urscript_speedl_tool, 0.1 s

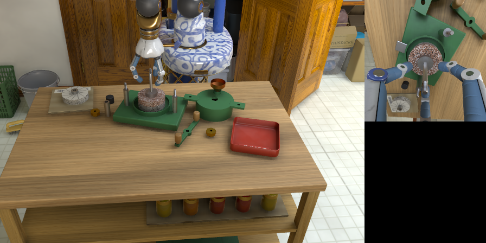R -94 615 1090, 0 100 1, -35 1 -94, 56, tips 0 -36 147, 31 18 146, -31 18 146. Base. Camera 761, 1 59 81, 100 -2 0

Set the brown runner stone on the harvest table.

speedl(in_tool([0.005, 0.000, 0.113, 0.00, 0.00, 0.00]), a=5)
rq_move(154)
set_thumb([0.000, 0.000, 0.000])
set_index([0.000, 0.000, 0.000])
set_middle([0.000, 0.000, 0.000])
set_base([0.000, 0.000, 0.00])
